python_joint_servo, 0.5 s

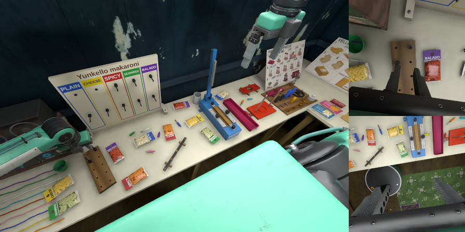R joints 14 112 7 119 119 -97 30, 395 -443 520, 0 0 -100, 1 -100 0, 110. L joints 68 45 -89 105 61 -76 -117, 583 215 129, 18 0 -98, -1 -100 0, 26. Torso joints 700. Base. Camera 136 -22 746, 57 -28 -78, -43 -90 1
right.servo_j([0.240, 1.946, 0.128, 2.084, 2.079, -1.692, 0.518])
right.gripper.move(0.110)
left.servo_j([1.191, 0.782, -1.557, 1.835, 1.066, -1.322, -2.035])
left.gripper.move(0.026)
torso.move(0.700)
base.move(0.000, 0.000, 0.000)

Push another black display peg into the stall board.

right.servo_j([0.241, 1.946, 0.127, 2.085, 2.079, -1.692, 0.518])
left.servo_j([1.166, 0.786, -1.559, 1.716, 1.228, -1.342, -2.180])
